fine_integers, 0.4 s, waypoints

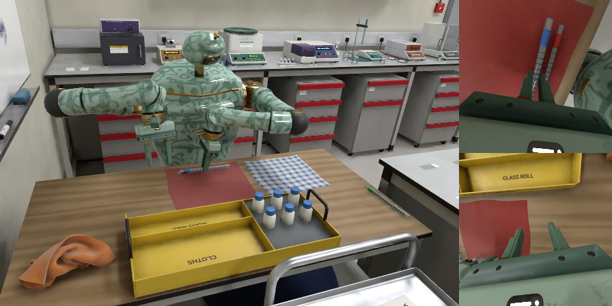R 483 -211 958, 26 5 -97, 17 -99 -1, 49. L 332 -21 833, -1 -18 -98, -100 -1 1, 12. Base. Camera 1433 -330 1462, -84 31 -44, 32 95 5
48259,-21081,95803,-30745,-2580,-4063,4900,33218,-2090,83337,21382,-21120,1786,1233,0,0,0

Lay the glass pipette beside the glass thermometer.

48250,-21057,95820,-30747,-2583,-4068,4900,33190,-2049,82419,21382,-21121,1801,976,-3,2,0
